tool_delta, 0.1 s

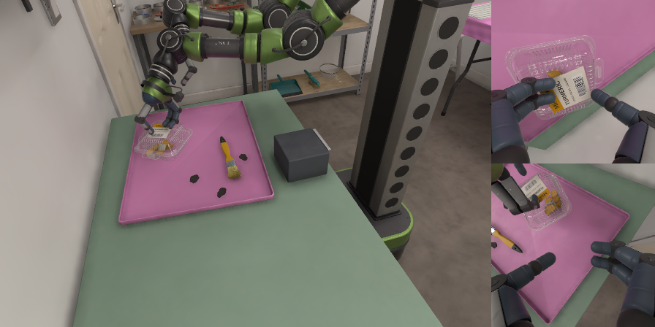R -258 442 946, -26 83 -49, -77 13 63, 47, tips 0 -32 129, 12 31 130, -12 32 131. L -282 488 750, -13 97 -20, -52 -24 -82, 47, tips 0 33 130, 12 -31 130, -12 -31 130. Base. Camera 1411, -5 64 77, 100 7 0

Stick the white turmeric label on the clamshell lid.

R500500500500500500501t500499500i500500500m500500500 L505516500500500500501t500500500i500500501m500499500 B500500500
